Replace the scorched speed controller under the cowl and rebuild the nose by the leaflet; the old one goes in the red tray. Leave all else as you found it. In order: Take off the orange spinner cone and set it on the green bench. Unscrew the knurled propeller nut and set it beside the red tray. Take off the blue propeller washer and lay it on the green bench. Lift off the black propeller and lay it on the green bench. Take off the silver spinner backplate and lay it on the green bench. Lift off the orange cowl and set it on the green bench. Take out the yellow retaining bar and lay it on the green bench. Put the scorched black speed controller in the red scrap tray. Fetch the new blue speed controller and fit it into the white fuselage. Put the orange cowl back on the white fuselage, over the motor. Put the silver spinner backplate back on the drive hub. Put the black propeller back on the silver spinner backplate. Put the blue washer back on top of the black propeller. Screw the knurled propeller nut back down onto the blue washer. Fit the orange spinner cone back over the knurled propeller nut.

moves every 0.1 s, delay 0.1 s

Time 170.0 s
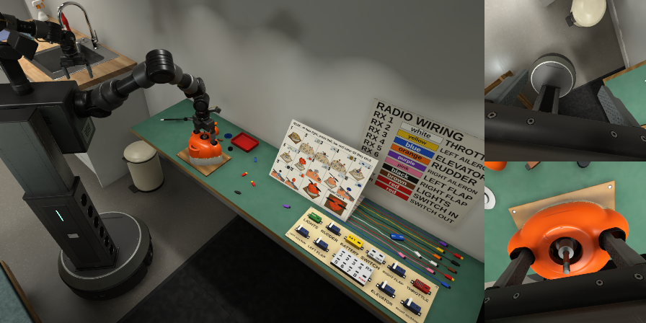C544 R453755552500600500573500432106e422640518 L279713632500600500600500509110e235621583

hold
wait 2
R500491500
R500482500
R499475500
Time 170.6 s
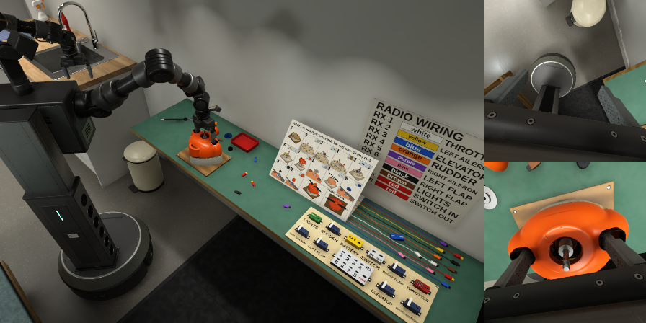C544 R453751552500600500573500432105e421638517 L280713632500600500600500509110e235621583

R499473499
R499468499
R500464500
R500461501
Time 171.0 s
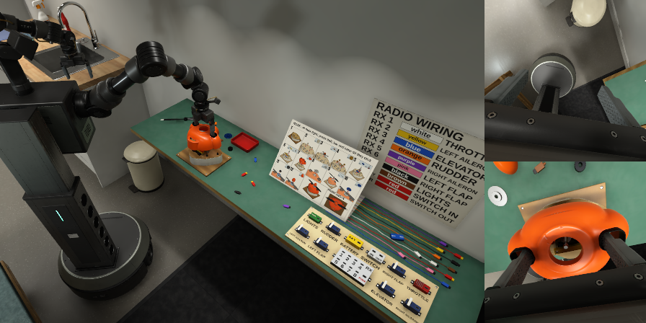C544 R453740551501600500573500432105e416632516 L279713632500600500600500509110e235621583

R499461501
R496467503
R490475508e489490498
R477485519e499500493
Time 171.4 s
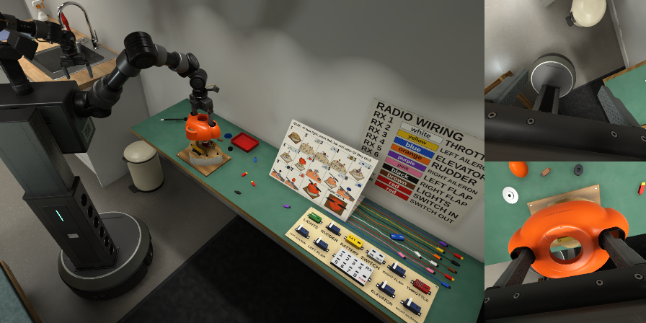C544 R451724553501600500573500432105e407623515 L279713632500600500600500509110e235621583

R465494531500500501500e509511490
R456503539500500501495e521524494
R452510542e530532503
R452515542e528528518
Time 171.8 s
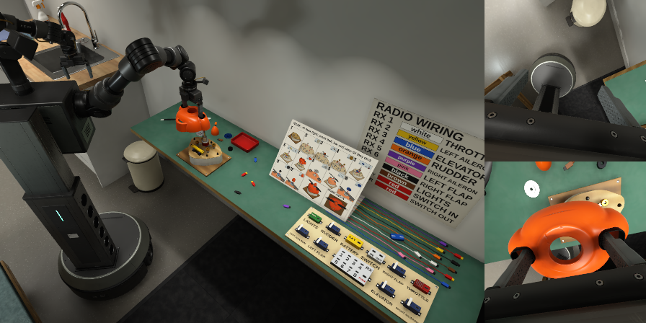C544 R434724569500600500573500432105e414631513 L279713632500600500600500509110e235621583

R453520541e522519533
R453527540
R455532539
R459539536
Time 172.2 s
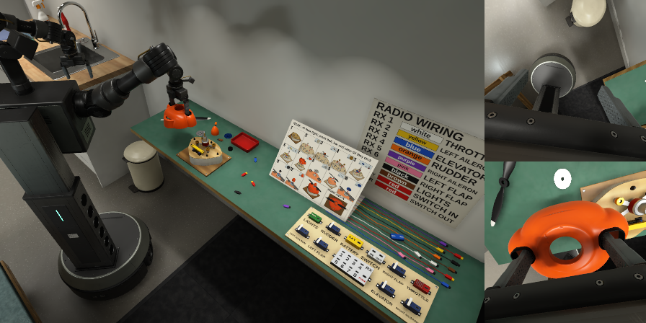C544 R417733584500600500573500432105e421637525 L279713632500600500600500509110e235621583

R463545532
R469552526
R477556520e510542548
R486552512
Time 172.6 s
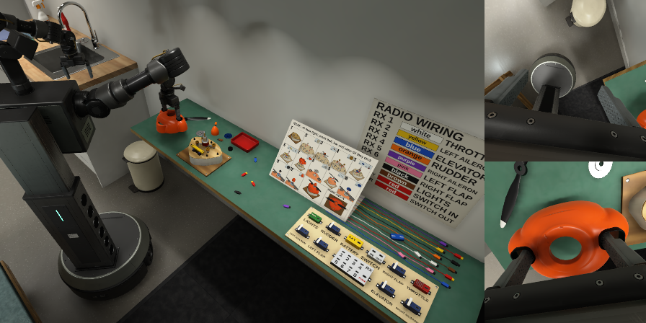C544 R403753597500600500573500432105e429651548 L279713632500600500600500509110e235621583

R493544505
R497529502
R500516500
R500506500
